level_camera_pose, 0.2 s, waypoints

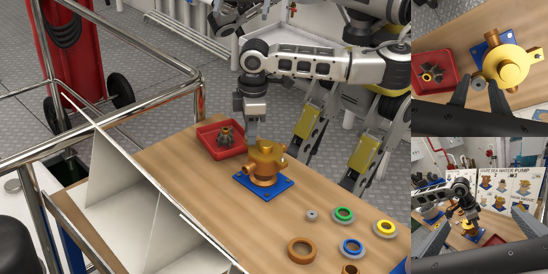R 82 438 1118, -18 29 -94, -98 1 20, 110. L 102 663 913, 0 100 0, 5 0 -100, 33. Base. Camera 777, 0 59 81, 100 1 0
R520610529482529406402501520110 L526666478500600500505500400033 B500500500

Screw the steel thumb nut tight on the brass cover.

L525666479500600500525500403033
